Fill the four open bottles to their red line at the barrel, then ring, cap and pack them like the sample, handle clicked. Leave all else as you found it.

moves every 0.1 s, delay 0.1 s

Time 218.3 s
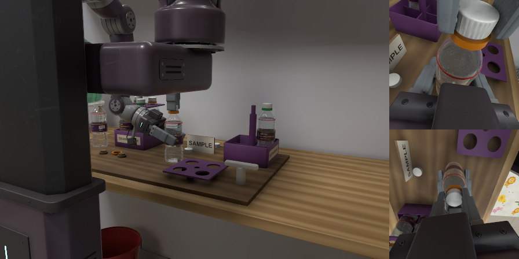C511 R483533496500600500473500404029e487414458 L488556495584542466462500407060e438462513

R499501499500523500500
R500501498500520500500
R500501498501517500500
R500501498501514500500
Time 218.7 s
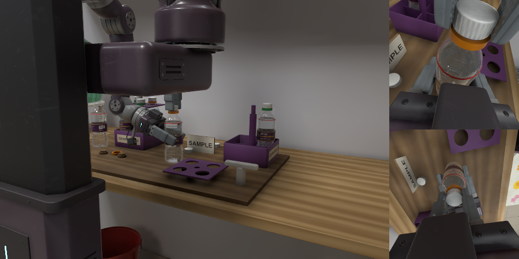C511 R483533496500600500444500417029e487414458 L488556495584542466462500407060e438462513

R500501499500508500500
hold
hold
hold
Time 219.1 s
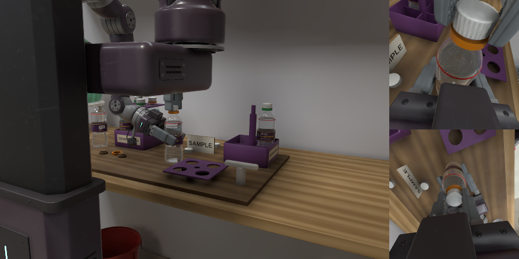C511 R483533496500600500436500423029e487414458 L488556495584542466462500407060e438462513

hold
R500501498500501500500
R500501498500511500500
R500501498500521500500
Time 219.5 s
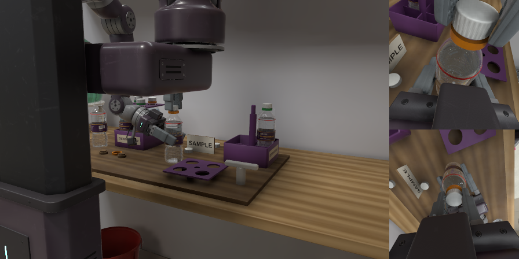C511 R483533496500600500434500425029e487414458 L488556495584542466462500407060e438462513

R500501498500523500500
R500501499500520500500
R499501499500517500500
R499501499500513500500
